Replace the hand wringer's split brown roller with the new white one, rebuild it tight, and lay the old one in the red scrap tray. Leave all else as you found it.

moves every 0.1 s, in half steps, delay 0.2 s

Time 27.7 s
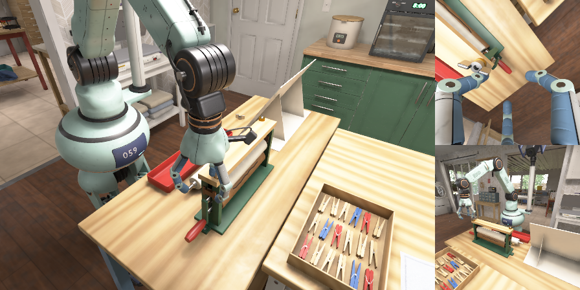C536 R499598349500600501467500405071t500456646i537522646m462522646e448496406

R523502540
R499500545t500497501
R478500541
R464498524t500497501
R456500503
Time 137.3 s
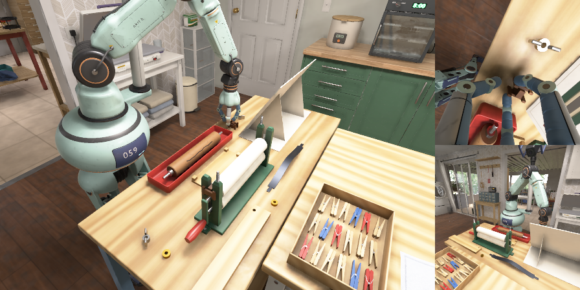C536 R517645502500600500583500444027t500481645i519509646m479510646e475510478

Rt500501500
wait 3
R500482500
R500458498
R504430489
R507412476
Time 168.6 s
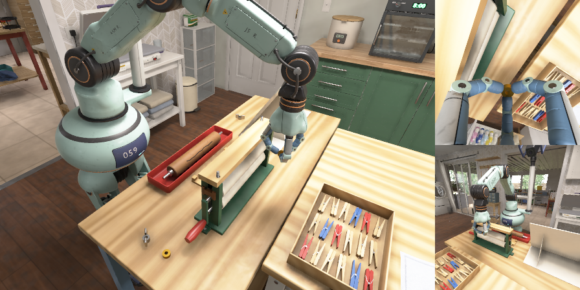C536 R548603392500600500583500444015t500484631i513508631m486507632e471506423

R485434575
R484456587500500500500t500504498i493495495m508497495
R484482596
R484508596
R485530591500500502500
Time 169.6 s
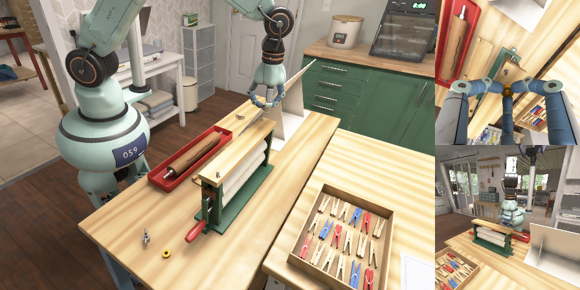C536 R541595432500600499583500444015t500484631i514507631m487508631e463494441

Ri492497495m507496495
hold
hold
hold
R500502500
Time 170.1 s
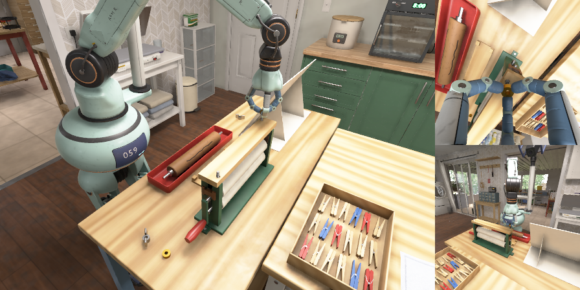C536 R540598433500600499583500444015t500484631i514508631m487508631e464494441

R500506500500500498500
R500510500
R500510500502500498500
R500512500
R500510500
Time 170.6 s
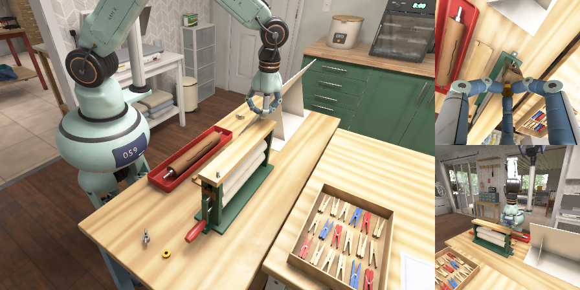C536 R540600433501600499583499444015t500484631i514508631m487508631e464494441

R500510500
R500510500
R500512500
R500512500
R500508500
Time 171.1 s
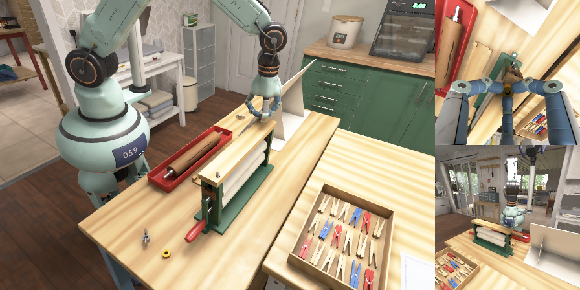C536 R540603433501600500583499444015t500484631i514508631m487508631e465495441

hold
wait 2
R500500500500498500500t500502499i496498498m504498498
Rt500501500i499500500m501500500
R500500500500498500500t500498500i502501500m498501500
Rt500496500i504502500m496502500
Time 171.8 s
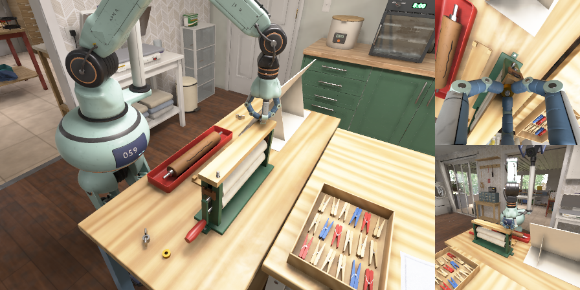C536 R540604433501600500583499444016t500484632i514508632m486508632e466496441

Rt500493501i505503500m495503500
Rt500495500i505503500m495503500
Rt500497500
R500498500t500498500i503502501m497502501
R500484498
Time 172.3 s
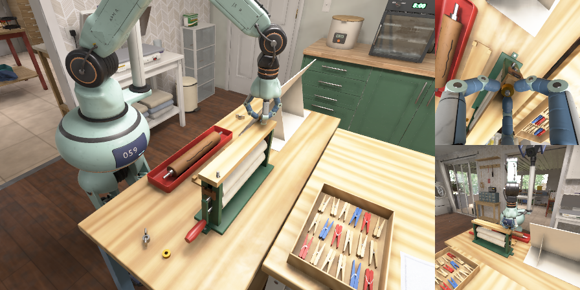C536 R540604433501600500583499445029t500477632i520511632m481511632e466496441

R497470495500498500500
R483464477500490500500
R466466456500482500500
R451472435500476502500
R440476421498470502500
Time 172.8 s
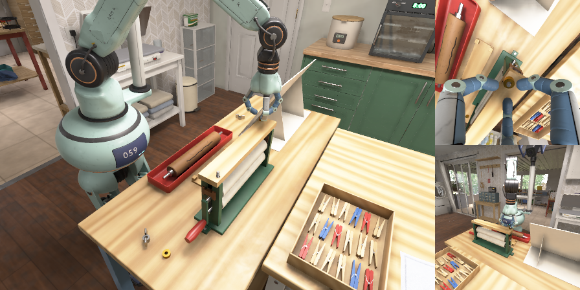C536 R538598430501600500586499449034t500475632i522512633m479513633e461491439

R436480413498466502500
R434484412500466502500
R434488410500466500500
R434494412498468500500
R432500412498468502500
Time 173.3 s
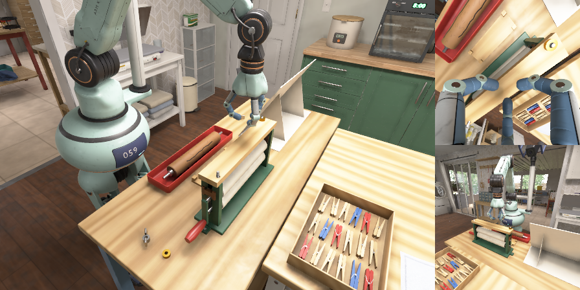C536 R521592407501600501597499477034t500475632i522513633m479513633e449485432

R434504412498468502500
R436508411498468502500
R434514412498468502500
R434522414498470502500
R436528413498470500500
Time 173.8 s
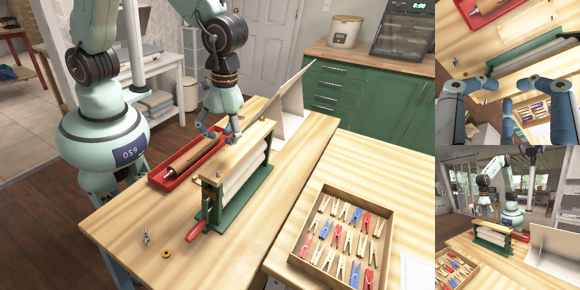C536 R503593383501600500600499507034t500475632i522513633m479513633e442484424

R439534417498472500500
R440542419498474502500
R442554422500478502500
R446564428500480500500
R451574435498484500500
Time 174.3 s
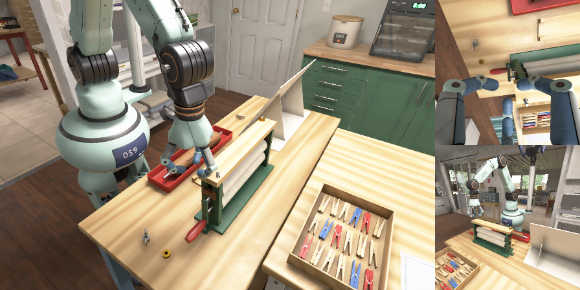C536 R486602360500600501594500533034t500475632i522513633m479513633e440489411

R457584442498488500500
R466594454498494500500
R474600465
R483598477
R491588486
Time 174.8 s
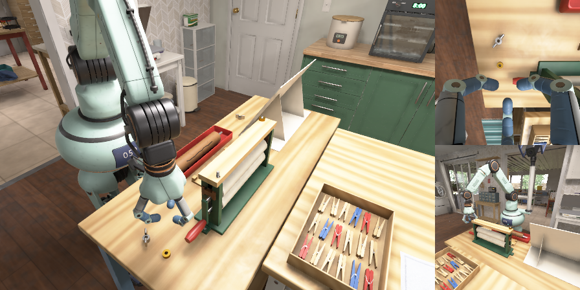C536 R474625344500600501590499544034t500475632i522513633m479513633e443501394

R497568495
R498548498
R500524500
R500508500
hold
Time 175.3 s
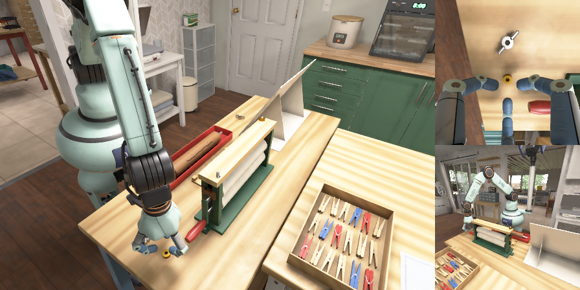C536 R472644341500600501590500543034t500475632i522513633m479513633e446511387

hold
hold
R500514502500498500500
R500528502
R502530500
R502524500t500506500i495497500m504497500
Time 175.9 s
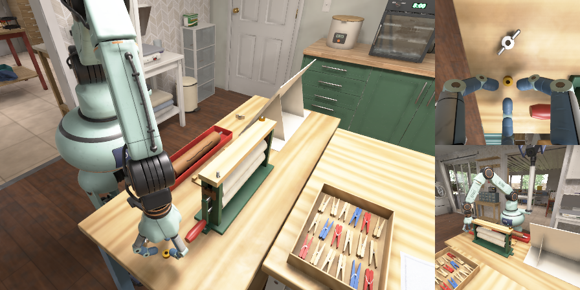C536 R472646342500600500590500544034t500475632i522513633m479513633e447513386

R500518500
R500514500t500505500i495497500m505497500
R500510500t500503500i495497500m505498500
Rt500503500i495497500m505498500
Rt500503500i495497500m505497500
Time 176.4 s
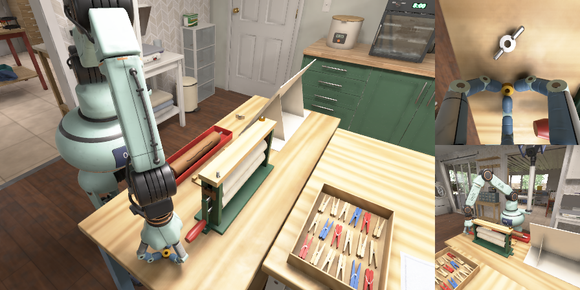C536 R472652342500600500590500544022t500481632i517510633m483510633e448517384

Rt500499500i499500500m501499500
Rt500501498i496498497m504498497
Rt500504496i493496494m507496494
Rt500506496i491495493m509495493
hold
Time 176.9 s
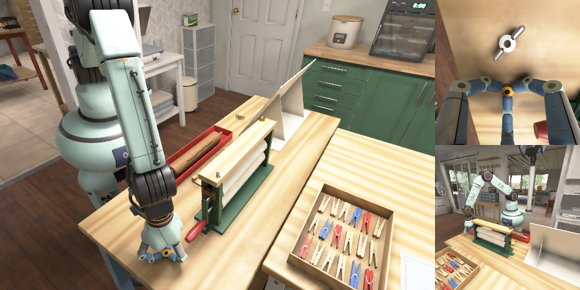C536 R472652342500600500590500544017t500483632i514508633m486508633e448517384

Ri492496495m508496495
hold
R500496500
R500480500
R500458500
